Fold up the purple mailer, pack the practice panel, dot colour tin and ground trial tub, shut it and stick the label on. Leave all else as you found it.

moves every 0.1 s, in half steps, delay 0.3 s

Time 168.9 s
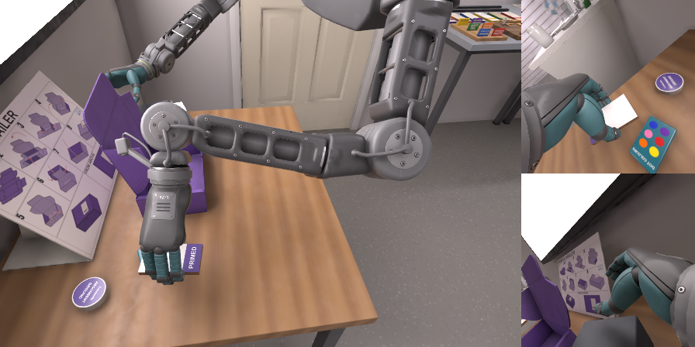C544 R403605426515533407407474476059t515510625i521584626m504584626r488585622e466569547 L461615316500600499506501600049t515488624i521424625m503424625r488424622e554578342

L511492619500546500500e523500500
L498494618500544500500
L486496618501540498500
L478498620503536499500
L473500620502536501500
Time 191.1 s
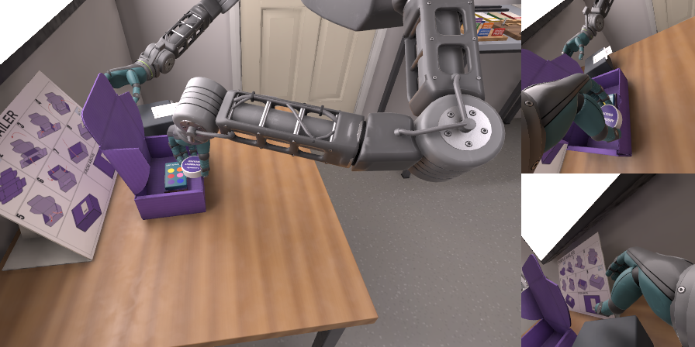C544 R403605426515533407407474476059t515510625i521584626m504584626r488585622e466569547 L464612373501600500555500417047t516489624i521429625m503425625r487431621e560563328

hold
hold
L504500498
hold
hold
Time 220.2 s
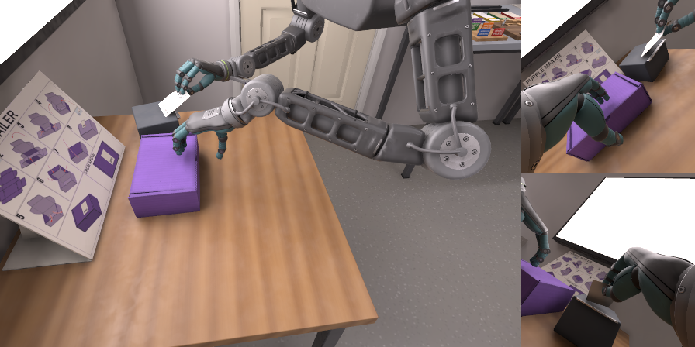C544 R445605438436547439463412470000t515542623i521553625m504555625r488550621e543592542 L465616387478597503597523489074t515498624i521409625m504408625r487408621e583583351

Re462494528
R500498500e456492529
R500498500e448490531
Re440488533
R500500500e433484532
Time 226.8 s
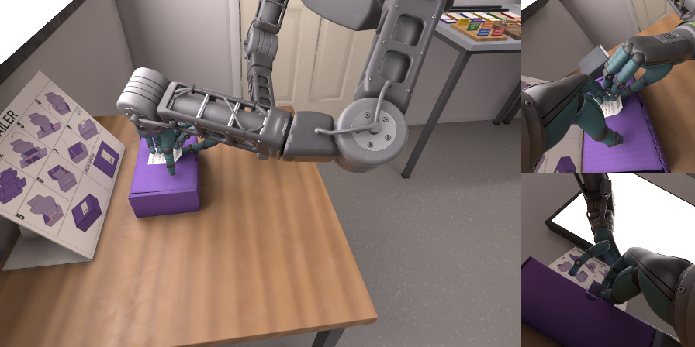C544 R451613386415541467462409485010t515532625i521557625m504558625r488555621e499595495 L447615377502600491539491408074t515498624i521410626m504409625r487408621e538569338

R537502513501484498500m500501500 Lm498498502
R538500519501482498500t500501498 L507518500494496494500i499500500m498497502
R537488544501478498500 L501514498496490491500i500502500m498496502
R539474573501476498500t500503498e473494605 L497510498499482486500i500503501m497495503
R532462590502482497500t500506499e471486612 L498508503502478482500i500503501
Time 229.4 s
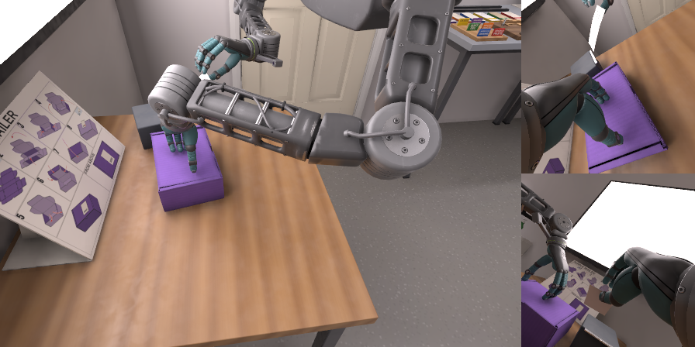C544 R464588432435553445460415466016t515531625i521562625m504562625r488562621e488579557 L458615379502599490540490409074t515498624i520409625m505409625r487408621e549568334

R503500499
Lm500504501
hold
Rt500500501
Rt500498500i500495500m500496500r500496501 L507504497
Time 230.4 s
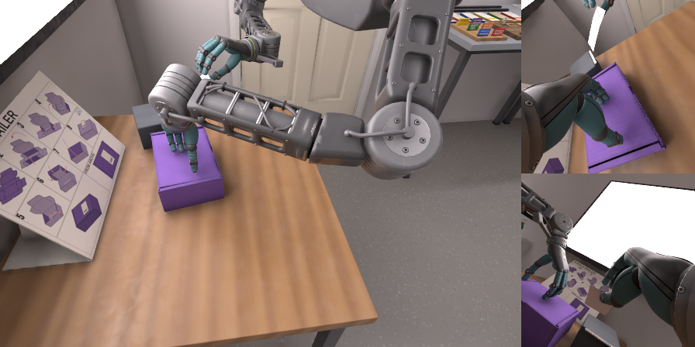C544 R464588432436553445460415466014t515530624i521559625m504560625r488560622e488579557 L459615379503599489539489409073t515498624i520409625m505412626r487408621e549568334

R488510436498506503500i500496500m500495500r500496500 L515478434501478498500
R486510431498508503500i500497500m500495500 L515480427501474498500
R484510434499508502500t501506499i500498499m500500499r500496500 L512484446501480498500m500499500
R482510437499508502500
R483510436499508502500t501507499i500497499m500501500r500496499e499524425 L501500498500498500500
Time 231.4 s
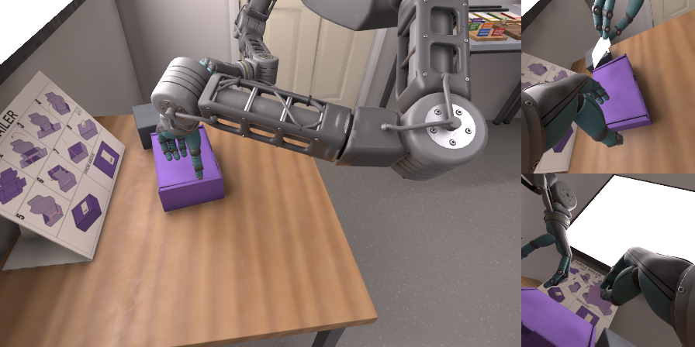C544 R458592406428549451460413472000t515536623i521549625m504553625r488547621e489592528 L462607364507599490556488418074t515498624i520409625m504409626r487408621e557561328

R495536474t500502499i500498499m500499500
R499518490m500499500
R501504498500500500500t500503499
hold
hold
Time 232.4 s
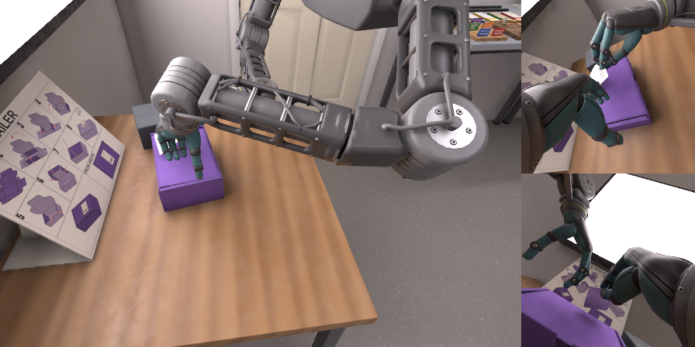C544 R455600392425547454460412475000t515537624i521548625m504551625r488547621e492594512 L462607364507599490556488418074t515498624i520409625m504409626r487408621e557561328

hold
R513512506500498500500
R524524510500494500500
R528534512
R524536510e505502508
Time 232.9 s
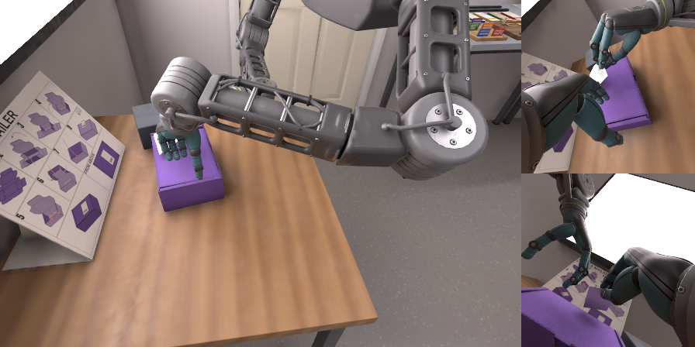C544 R455600393425547454460412475000t515537624i521549625m504551625r488547621e492594513 L462607364507599490556488418074t515498624i520409625m504409626r487408621e557561328

R519538507
R514536504
R510524504
R504508500
hold
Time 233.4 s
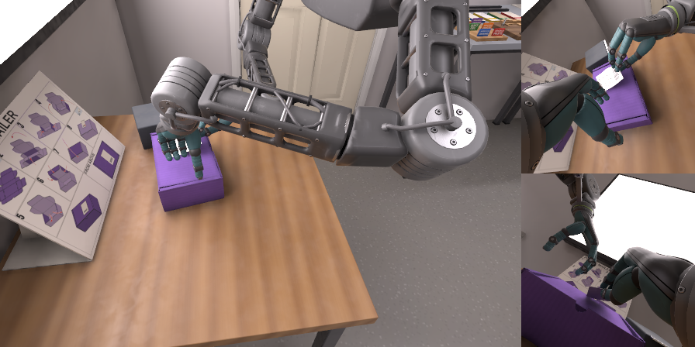C544 R461609395426547452461412474000t515537624i521549625m504551625r488547621e493595515 L462607364507599490556488418074t515498624i520409625m504409626r487408621e557561328

hold
hold
hold
hold
R500498500
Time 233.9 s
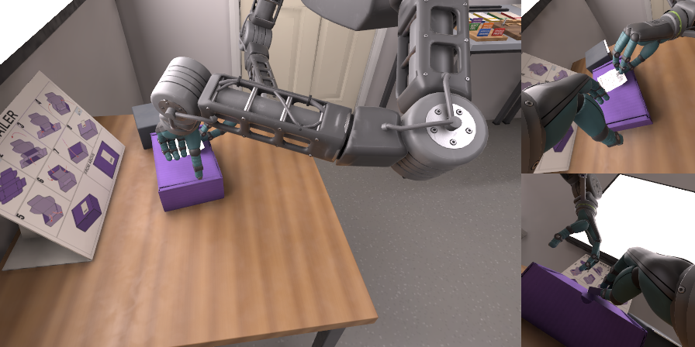C544 R462611395426547452461412474000t515537624i521549625m504551625r488547621e494596515 L462607364507599490556488418074t515498624i520409625m504409626r487408621e557561328

hold
hold
hold
R497500498t500501500i500499500
R496500495500502500500t499500500i500499500
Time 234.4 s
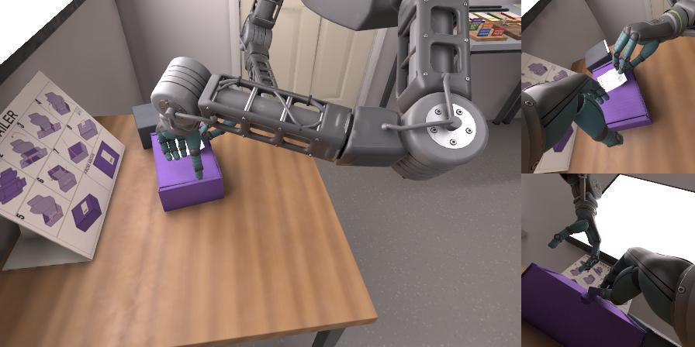C544 R462611395426547452461412474000t515537624i521549625m504551625r488547621e494596515 L462607364507599490556488418074t515498624i520409625m504409626r487408621e557561328

R496498495t500498500i500502500m500502500r500502500
R498498496500502500500t500496500i500505500m500505500r500505500
R496500495500504500500t500493500i501513500m500511500r500513500
R496500495t500492500i500512500r500511500
Rt500492500r500508500
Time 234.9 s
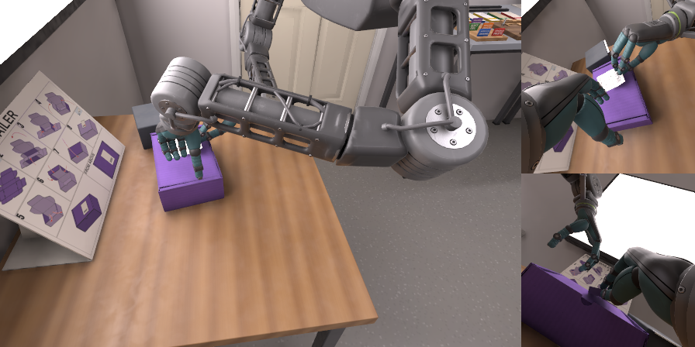C544 R461611395425547453460412474000t515535624i522549625m504552625r488548621e494596514 L462607364507599490556488418074t515498624i520409625m504409626r487408621e557561328

Rt500494500r500505501
hold
Rt500498500r500503500
Rt500499501
Rt500500501
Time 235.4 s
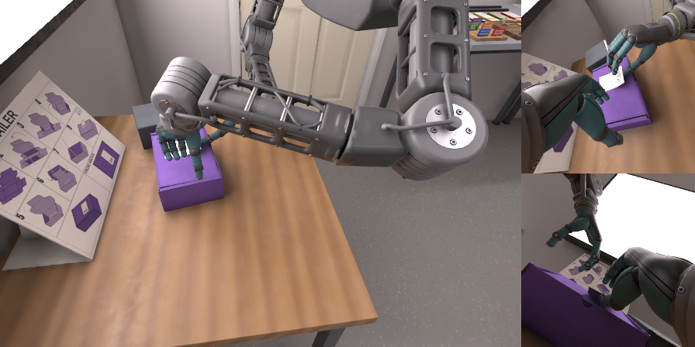C544 R460611394425547454460412475022t515525624i522562625m504562625r488561622e495596512 L462607364507599490556488418074t515498624i520409625m504409626r487408621e557561328

Rt500501501
Rt500502500
Rt500502500
Rt500503500
R499500502500498500500 L493500512499502502500
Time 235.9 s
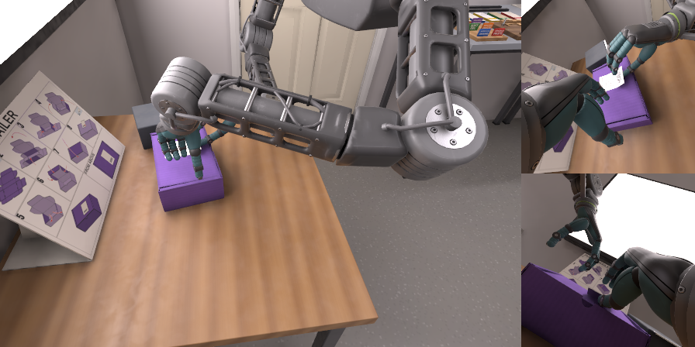C544 R460611394425547454460412475022t515525625i522562625m504562625r488563621e495596512 L462607364507599490556488418074t515498624i520409625m504409626r487408621e557561328

R499500502500494500500 L482502533498506503500
R497498505500492500500t500501500 L476504551497510505500
R495498504500492500500t500501500 L473504556496510507500
R498500503500494500500 L475506555496510507500
R499500502500496500500 L481512554495512509500
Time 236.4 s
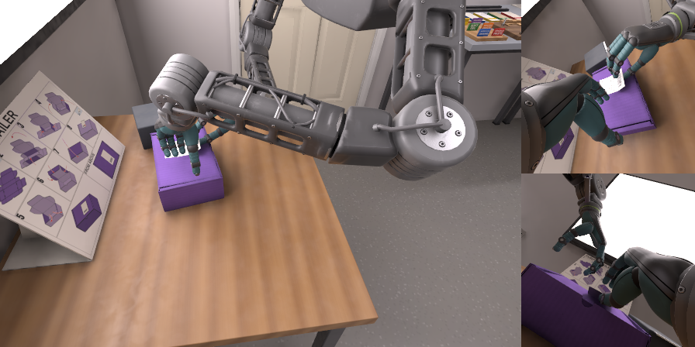C544 R460611394426547452460412474020t515528625i522562625m504562625r488563621e494595513 L460607369505599489554488416074t515498624i520409625m504409626r487408621e554563329

R500500500 L488512542496510507500
L495506520498506503500
Rt499499499
hold
hold
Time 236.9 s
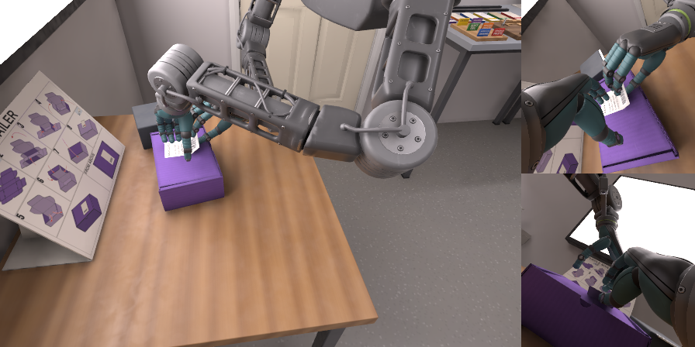C544 R460611395428547449462412472019t515528625i522562625m504562625r488563621e492595516 L454609382498599485546488412074t515498624i520409625m504409626r487408621e547567334

hold
hold
L502510501
L503520502
R499502502 L505522503500498500500
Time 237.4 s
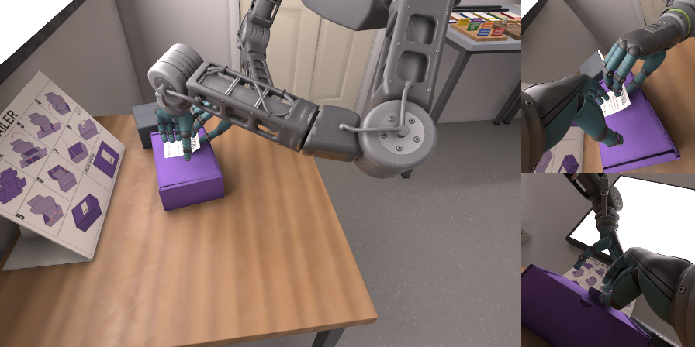C544 R460611395428547449462412473019t515528624i522562625m504562625r488563621e492595516 L454609381497599485546488412074t515498624i520409625m504409626r487408621e546568334

R499504502 L504520505
R499506502t500500501 L502518504
L502518501
R500502500 L503518499i501500501
L506522499
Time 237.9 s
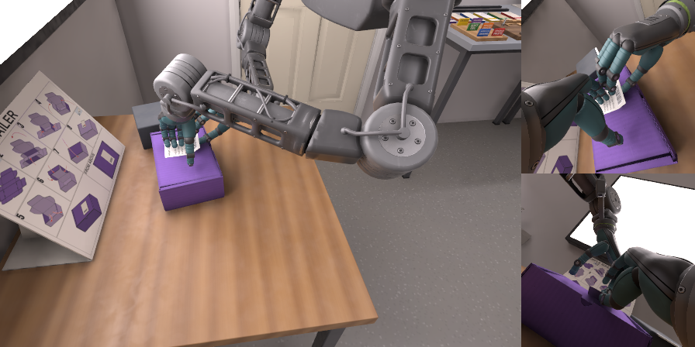C544 R460611395428547449462412473020t515527624i522562625m504562625r488563621e492595516 L455615382498599485547488412074t515498624i520409625m504409626r487408621e548569335

R500502500t500499500 L506528499
L507534500
Li500497500
L510534499
Rt501498500 Li500496500
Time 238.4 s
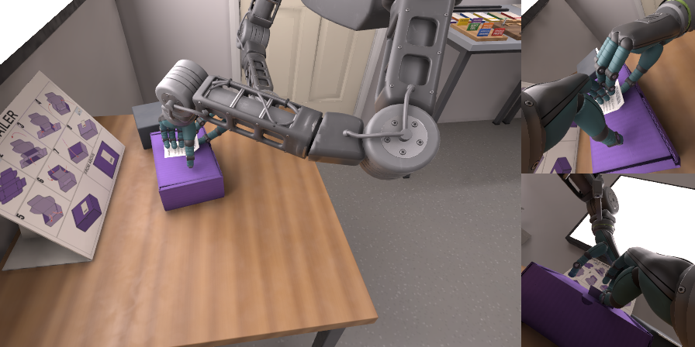C544 R459612395428547449462412473019t514528624i522562625m504562625r488563621e492595516 L455615383495599488547491412073t515498624i521411625m504409626r487408621e549569335

Rt501498500 Li500495501
Rt501502500 Lm501500500
Rt500505500 Li501495501
Li501495500
hold
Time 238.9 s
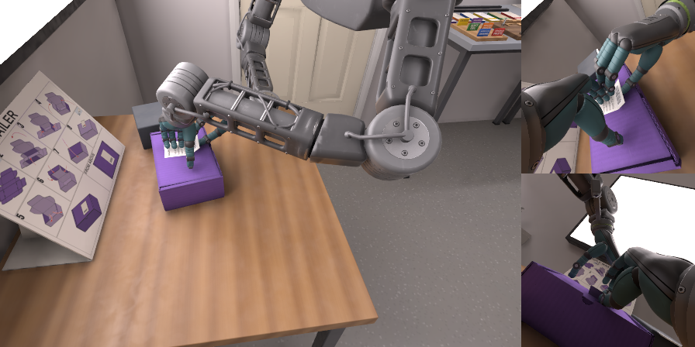C544 R459612394428547449462412473021t515526624i522562625m504562625r488563621e492595516 L455615383495599489547493412073t515498624i521411625m504409625r487408621e550570335

R503500507 Li501495499
R505500508 Li501494500
hold
L509532501i501494500m499500500
hold
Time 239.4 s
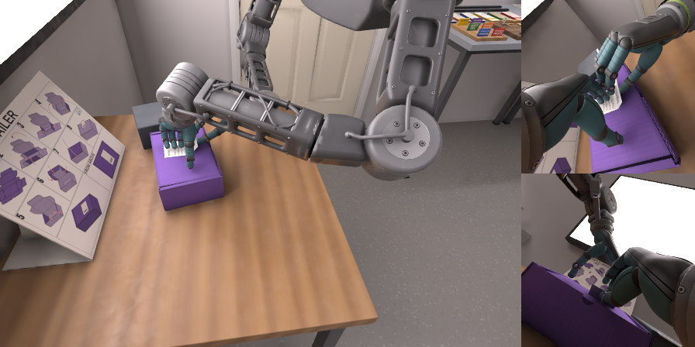C544 R459612395428547449462412473016t515531624i522562625m504562625r488563621e492595516 L455615382495599489547493412074t515498624i521409625m504409625r487408621e550570335

hold
R509498508
R517496510
R520496513 Li500495499
R519498512
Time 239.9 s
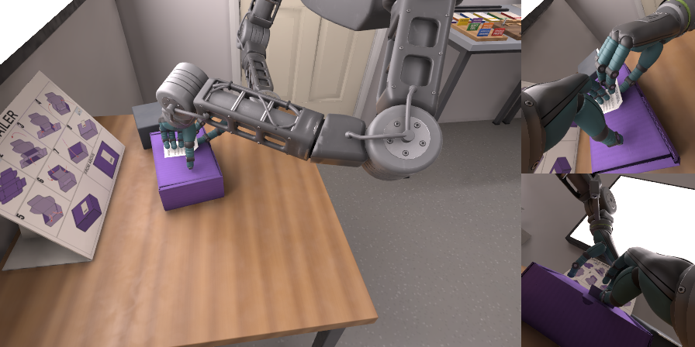C544 R460611395428547449462412473016t515531624i522562625m504562625r488563621e492595516 L455615382495599489547493412074t515498624i521409626m504409625r487408621e550570335

R519500512
R519500512e500500504 Li500495500m501500500
R514500508
Lm501499500
Li500495501
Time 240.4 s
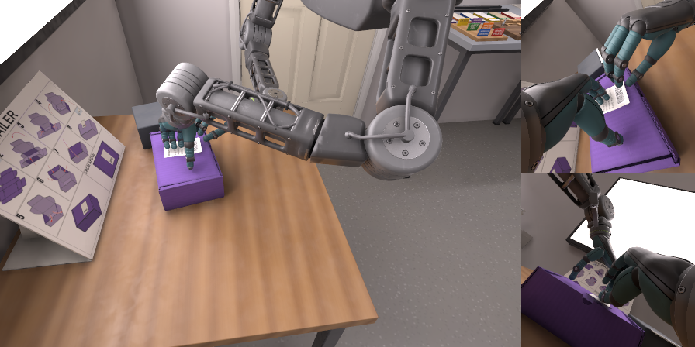C544 R465611397428547449462412473016t515531624i522562625m504562625r488563621e494595518 L455615382495599489547493412074t515498624i521409625m503409625r487408621e550570335

hold
R504498509t500493500i499507500m500507500r500506500 L508528502
R516482536501492498500t500481500i499519500m500514500r500514501 L503508502
R527464566501484498500t500471500i500528501m500527500r500529500 L494486501
R517454583502484497500t500466500i500535500m500533501r500531501 L471480501
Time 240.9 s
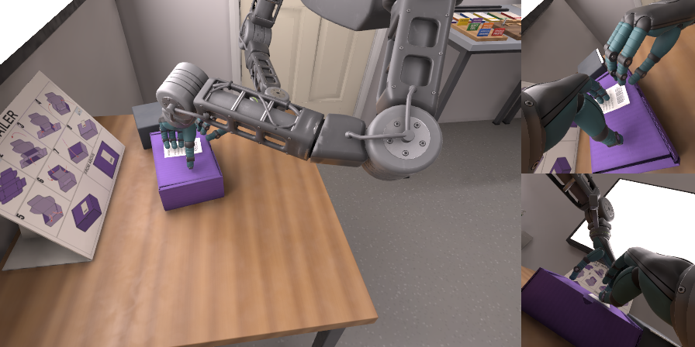C544 R466610398428547449462412473018t515530624i521563625m504563625r488564621e494595519 L455615382495599489547493412075t515498624i521409626m504408625r487408621e550570335

R495448581502486497500t500474499i500527499r500524500 L453484492i500503500
R482446576503488495500t500484498m500518500r500514499e465448596 L465504488i500504500
R481448577505488496500m500509499r500509499 L490522494i500504500
R483450581505488496500r500506499 L506532501
R484454575505490496500 L508530502
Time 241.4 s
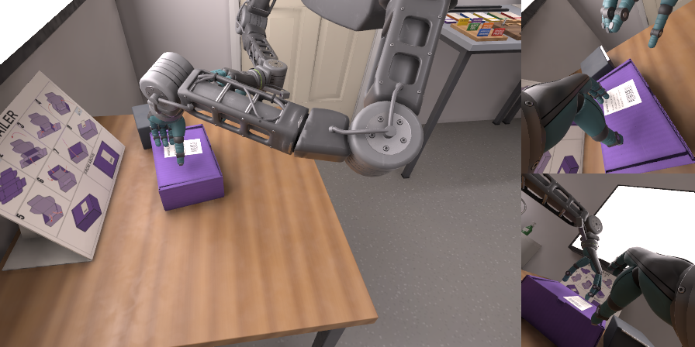C544 R469599415436550442463414466095t515492624i521604625m504600626r488599623e490590538 L449612381497599485547488412076t515498624i521406626m504408625r487408621e543569336

R491472546502494497500 L508530498
R498492515 L509524496
R503500499500500500500 L513504498
R503500499 L518484502i501498500
L530480512
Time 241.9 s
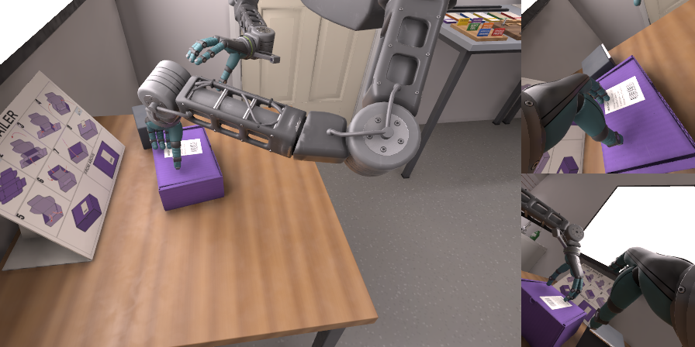C544 R465589432443555439463417460096t515488623i521604625m504607625r488606621e484573561 L448615381495599488547491412074t515498624i521410625m504408625r487408621e544570337

L544484516
L554494515i500501500
L554500515
L533510511
L514518504
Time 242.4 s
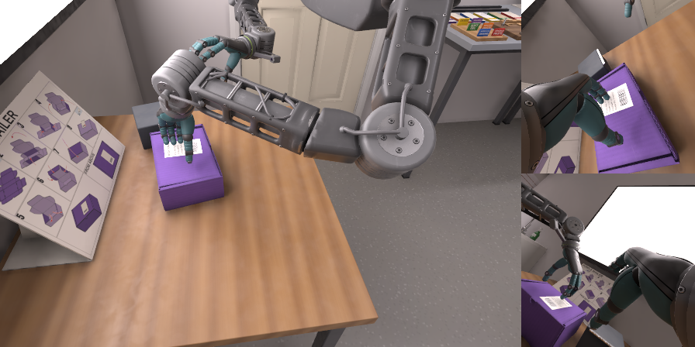C544 R465589432443555439463416460096t515488623i521604625m504607625r488606621e484573561 L456612383497599485547488412075t515498624i521408625m504408625r487408621e547569335

L503522499
L503524499
L504524500
L506530499i500499500
L507532497
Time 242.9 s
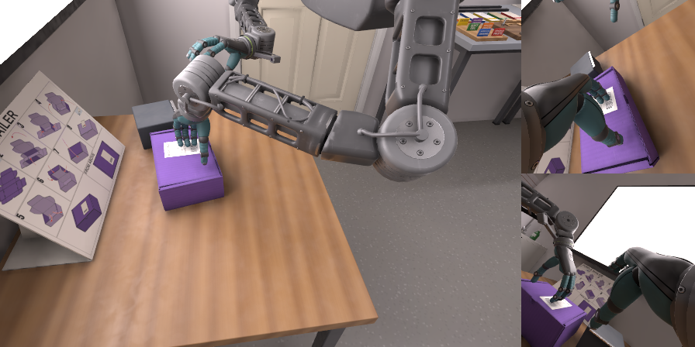C544 R465589432443555439463416460096t515488623i521604625m504607625r488606621e484573561 L463615385497599485547488412074t515498624i521409625m504408625r487408621e554568333

L507530497i500497500
Lm500501500
Li500496501
Lm499501501
Li500495501
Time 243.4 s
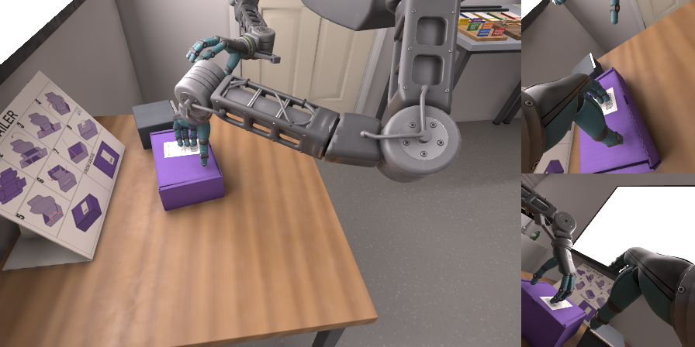C544 R465589432443555439463416460096t515488623i521604625m504607625r488606621e484573561 L462616385495599488546492412073t515498624i521411625m504408625r487408621e555569333

hold
Li500494501
hold
R499500502 Li499493500
hold
Li499493499
hold
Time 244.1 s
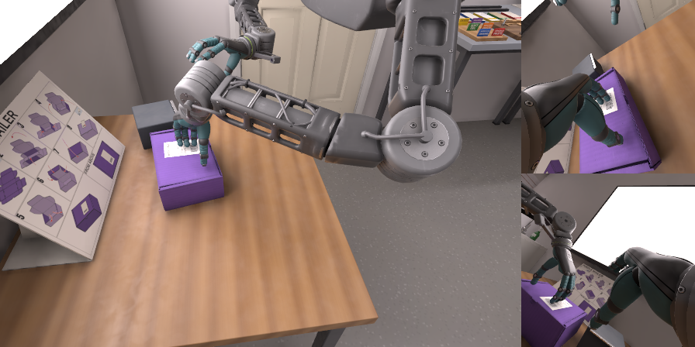C544 R465589431443555439463416460096t515488623i521604625m504607625r488606621e484573561 L462615385495599489546492412073t515498624i521411627m503409626r487408621e555569333

Li500492499
hold
Li500492498
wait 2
Li499492499m501499500
hold
Li499491500
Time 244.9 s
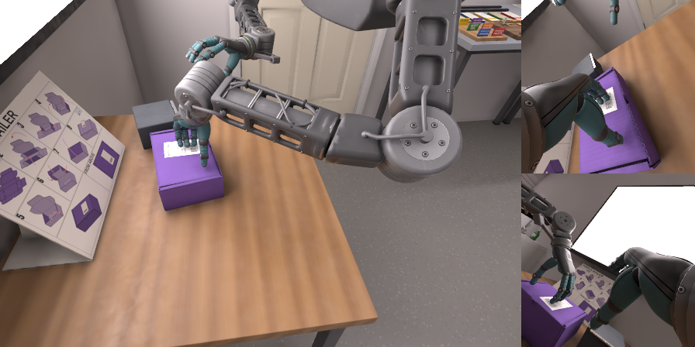C544 R465589431443555439463416460096t515488623i521604625m504607625r488606621e484573561 L462616385495599489546492412073t515498624i521410625m504409625r487408621e555569333

hold
hold
hold
hold
hold
hold
hold
hold
Li500491499
hold
hold
Lm499500500
hold
Li499490499
Lm500501500
hold
hold
hold
hold
hold
hold
Li500490499
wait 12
Li500491500
hold
hold
Li499490498
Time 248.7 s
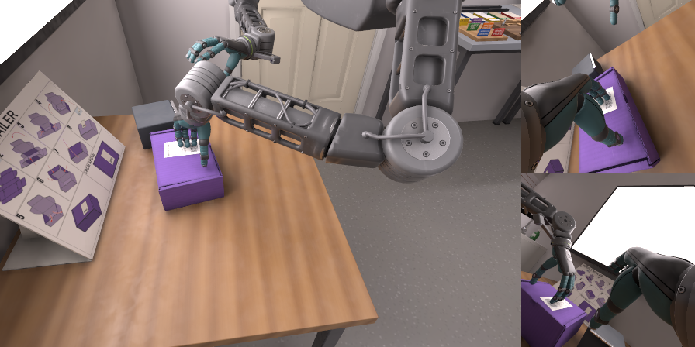C544 R465589431443555439463416460096t515488623i521604625m504607625r488606621e484573561 L463615384495599489546492412074t515498624i521409626m504409625r487408621e555569333

hold
hold
hold
hold
hold
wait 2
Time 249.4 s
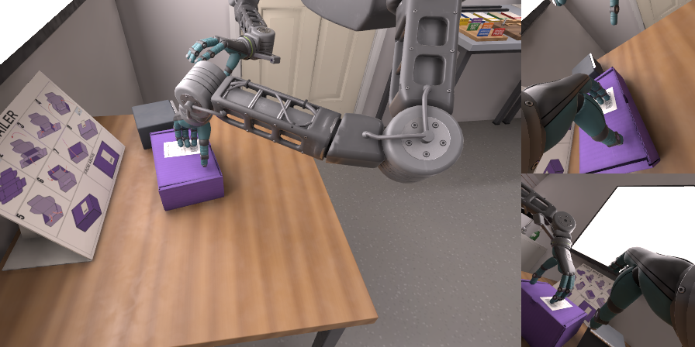C544 R465589431443555439463416460096t515488623i521604625m504607625r488606621e484573561 L463615384495599489546492412074t515498624i521409626m504409625r487408621e555569333

L505518503t500509500i500481496m500491500r500492500
L505506503t500514499i500474493m500484500r500489500
L502494504i500474492m500486500
L503482499i500495499m500487500r500494500
L507466469498500499500t500502499i500507503m500494499r500495500
L515456437502500501500i500510505m500499500
R501502498 L521462417506500506500
L519474411509500508500
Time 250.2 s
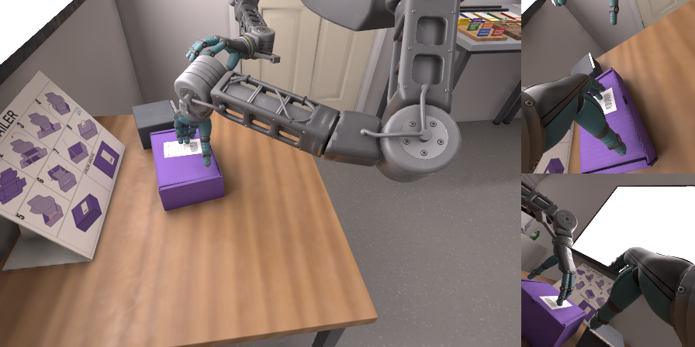C544 R465589432443555439463416460096t515488623i521604625m504607625r488606621e484573561 L464613384497599486546489412096t515511623i521385620m504393625r487396621e556566331

L518482410512500507500i500502501
L514482408512500507500
L514482408512500507500
L516482409512500507500
L516484409512500507500
